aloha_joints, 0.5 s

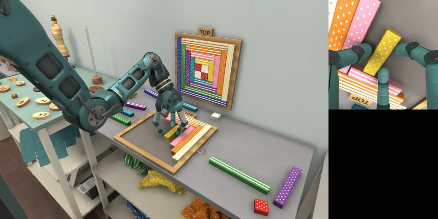R joints -32 16 91 -46 -105 -100, 454 129 25, 4 -6 -100, -47 88 -7, 41, tips 0 -29 152, 25 14 152, -25 14 152. Torso joints 689. Base. Camera 216 -421 472, 31 80 -52, 93 -38 -3
[-0.556, 0.288, 1.586, -0.804, -1.827, -1.744, 0.28, 0.000, -0.029, 0.152, 0.025, 0.014, 0.152, -0.025, 0.014, 0.152, 0.689, 0.000, 0.000, 0.000]

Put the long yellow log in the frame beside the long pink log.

[-0.610, 0.292, 1.554, -0.941, -1.825, -1.725, 0.28, 0.000, -0.029, 0.152, 0.025, 0.014, 0.152, -0.025, 0.014, 0.152, 0.689, 0.000, 0.000, 0.000]
